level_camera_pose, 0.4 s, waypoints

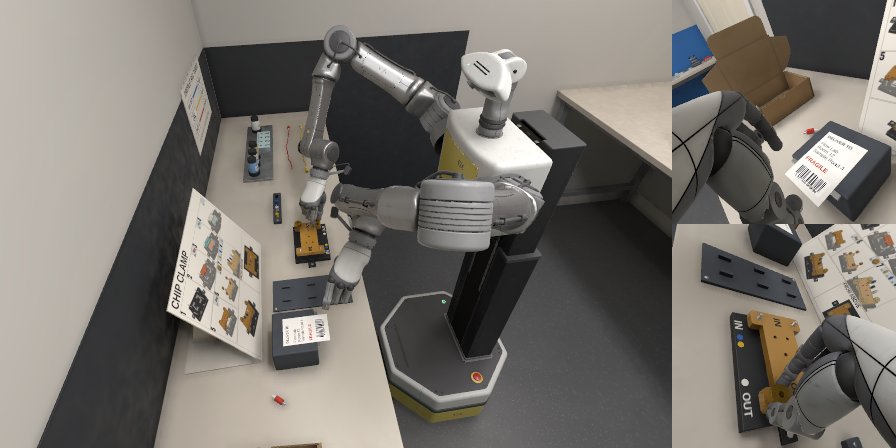R -86 838 938, 0 100 0, -46 0 -89, 7, tips 16 34 134, 17 67 136, 7 48 68, -11 46 60. L -31 729 541, -31 95 -7, 27 15 95, 34, tips 14 -16 125, 16 -86 127, 7 -47 80, -11 -43 71. Base. Camera 891, -2 67 74, 100 2 0
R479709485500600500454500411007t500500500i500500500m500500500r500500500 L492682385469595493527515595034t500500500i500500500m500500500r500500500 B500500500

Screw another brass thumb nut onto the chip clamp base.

R479709484500600500458500409006t500499500i500501500 L492682385469595493527516595034t500501500
